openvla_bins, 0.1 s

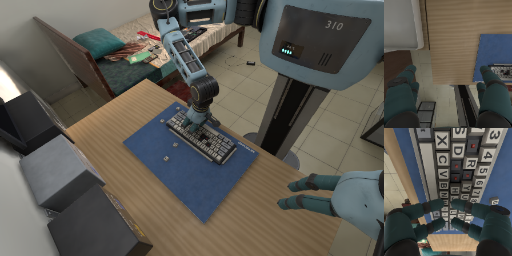R 16 -11 718, -10 47 88, -68 62 -41, 9, tips 19 -13 109, 19 12 109, -19 12 109, -19 -12 109. L 210 143 259, 9 61 79, -73 -50 47, 112, tips 19 66 131, 19 -66 131, -19 -66 131, -19 66 131. Base. Camera 606, -9 -61 -79

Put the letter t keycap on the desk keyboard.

111 124 133 128 127 127 32 128 128 128 128 128 128 128 128 128 128 128 128 128 128 128 128 128 128 255 128 128 128 128 128 128 128 128 128 128 128 128 128 128 128
